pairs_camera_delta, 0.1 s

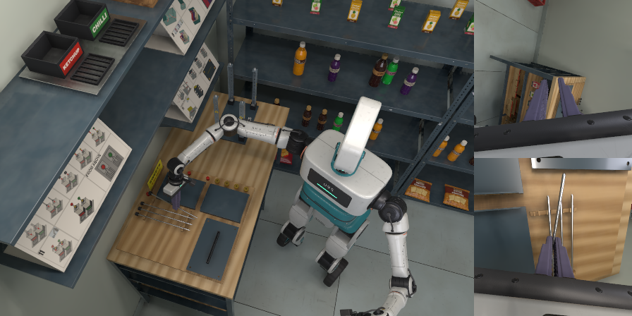R -291 231 1819, -10 76 65, -49 53 -69, 5. L 282 620 1429, -79 25 55, -61 -26 -75, 22. Base. Camera 1727, -1 -55 -83

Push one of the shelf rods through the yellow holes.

R: position x=+18 y=+15 z=-15 rotation rx=-0.1 ry=+7.0 rz=+6.1 grip=-5 | L: position x=+0 y=+0 z=+0 | base forward=+0 left=+0 turn_left=+0.0
